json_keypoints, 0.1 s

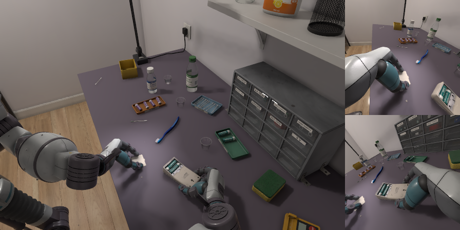R 591 -73 16, -39 68 -62, 87 50 0, 38, tips 23 18 153, 23 95 155, 9 56 78. L 432 75 19, 64 3 -77, 5 -100 0, 22, tips 23 -29 153, 23 -87 155, 8 -54 93. Camera 412 -498 703, 21 73 -65, 95 -31 -3
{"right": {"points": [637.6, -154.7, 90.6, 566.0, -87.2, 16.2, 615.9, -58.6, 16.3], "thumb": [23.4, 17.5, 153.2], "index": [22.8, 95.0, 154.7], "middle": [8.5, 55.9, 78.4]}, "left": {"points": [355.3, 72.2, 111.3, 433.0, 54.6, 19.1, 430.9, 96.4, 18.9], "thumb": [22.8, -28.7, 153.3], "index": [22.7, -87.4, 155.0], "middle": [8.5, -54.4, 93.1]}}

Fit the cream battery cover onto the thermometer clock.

{"right": {"points": [637.6, -154.0, 87.7, 572.0, -83.3, 13.2, 608.9, -62.1, 13.0], "thumb": [25.1, 53.4, 145.2], "index": [26.4, 63.1, 146.9], "middle": [8.5, 56.0, 78.4]}, "left": {"points": [356.0, 72.4, 110.2, 433.4, 55.8, 17.8, 431.4, 95.2, 17.5], "thumb": [21.7, -32.7, 152.3], "index": [22.7, -81.4, 154.0], "middle": [8.5, -54.4, 91.1]}}
